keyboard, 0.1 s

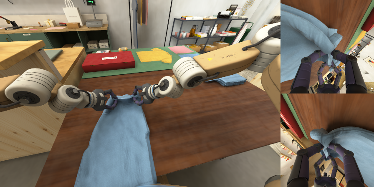R -33 368 355, -59 67 45, 14 64 -76, 3, tips 0 -13 144, 0 6 142. L -130 371 335, 39 69 61, -15 -60 79, 0, tips 0 11 144, 0 -5 142. Base. Camera 1248, 0 69 72, 100 0 0

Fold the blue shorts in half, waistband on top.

R> x3 L> f4 w4 k2
